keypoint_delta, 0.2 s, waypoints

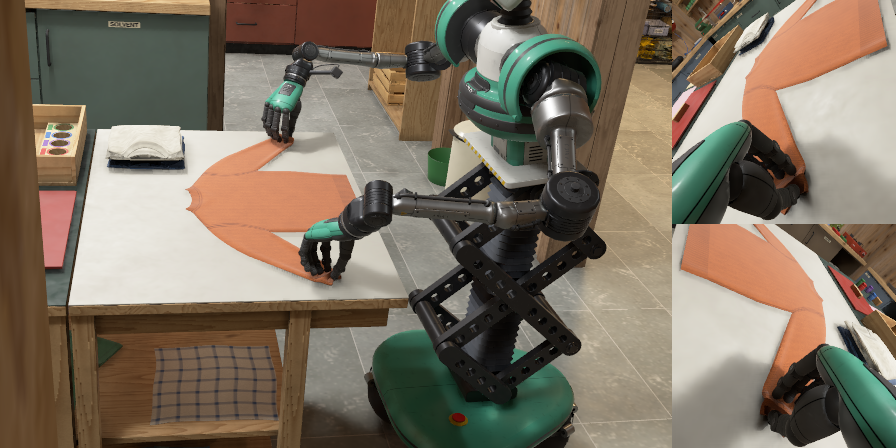R -57 839 2102, -1 100 -5, -43 -5 -90, 13, tips 15 29 124, 21 55 125, 4 59 125, -12 59 122, -28 61 110. L 58 837 1447, -3 100 4, 71 5 -70, 11, tips 15 -31 125, 21 -55 126, 4 -59 125, -12 -59 122, -28 -61 110. Base. Camera 855, 4 46 89, 100 -9 0

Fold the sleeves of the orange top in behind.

R499502496496500493504501510t500505500i500495500m500495500r500494500l500494500 L498502503492500507507501492t500494500i500507499m500505500r500505500l500506500
